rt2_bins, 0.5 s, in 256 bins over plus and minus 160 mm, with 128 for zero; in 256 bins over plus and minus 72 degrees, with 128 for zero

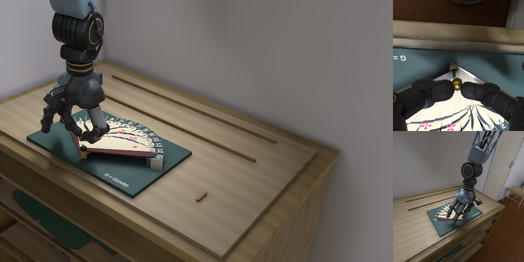R 523 -37 866, -1 4 -100, -7 100 4, 7, tips 0 -18 158, 30 94 176, 0 13 160, -30 95 176. Camera -65 -796 1472, 69 49 -52, 61 -79 7

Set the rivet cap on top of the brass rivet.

0 125 125 125 128 128 128 255 128 128 128 128 128 128 128 128 128 128 128 128
